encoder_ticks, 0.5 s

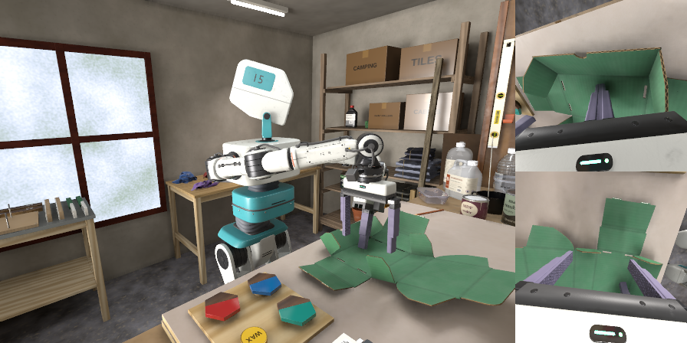R joints 102 11 -88 46 94 -99 -48, 611 -122 150, 4 0 -100, -99 11 -4, 128. L joints 88 24 -86 84 94 -73 57, 529 11 52, 9 -35 -93, 5 94 -34, 0. Torso joints 360. Base. Camera 956 -791 502, -75 62 -22, 64 77 -3
3205,2169,1047,2569,3119,922,1498,128,3050,2321,1073,3004,3116,1214,2698,0,360,0,0,2048

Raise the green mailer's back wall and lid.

3204,2130,1043,2483,3102,930,1450,128,3043,2318,1067,3001,3109,1222,2696,0,360,0,0,2048
